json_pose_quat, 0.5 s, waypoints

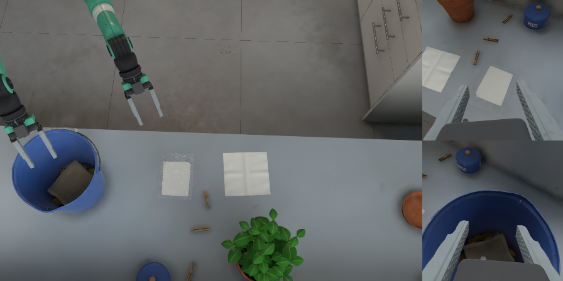R 197 -307 372, 59 -32 -75, -47 -88 0, 60. L 362 3 337, 61 -33 -72, -48 -88 -1, 60. Base. Camera 821 -314 1491, -20 30 -93, 82 58 1
{"right": {"position": [0.197, -0.307, 0.372], "rotation": [0.087, 0.906, -0.228, 0.346], "gripper": 0.060}, "left": {"position": [0.362, 0.003, 0.337], "rotation": [0.090, 0.898, -0.232, 0.364], "gripper": 0.060}, "base": [0.000, 0.000, 0.000]}

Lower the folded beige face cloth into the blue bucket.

{"done": true}
